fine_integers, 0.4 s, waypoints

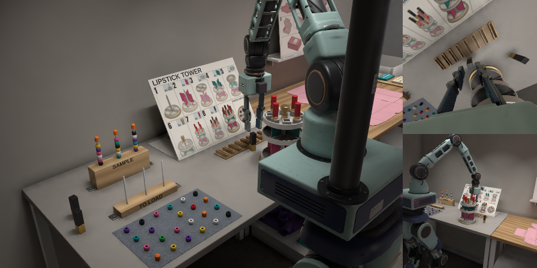R 468 -234 846, 0 0 -100, -25 -97 0, 34. Base. Camera -368 711 1408, 69 -58 -43, -65 -76 -3
46753,-23367,84597,-31128,4023,8,3413,0,0,0

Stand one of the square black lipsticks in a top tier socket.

46748,-23374,81050,-31128,4023,7,3413,4,0,0
